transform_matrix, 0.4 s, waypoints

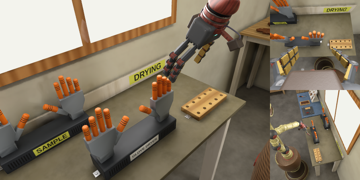R 456 180 347, 41 -3 -91, -7 -100 0, 125. Base. Camera 162 642 651, 62 -53 -57, -69 -72 -8
matrix: 0.908 -0.067 0.415 0.456 -0.061 -0.998 -0.028 0.180 0.415 0.000 -0.910 0.347; gripper: 0.125
base: 0.000 0.000 0.000

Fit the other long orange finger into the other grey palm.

matrix: 0.913 -0.068 0.401 0.434 -0.062 -0.998 -0.026 0.182 0.402 -0.001 -0.916 0.352; gripper: 0.132
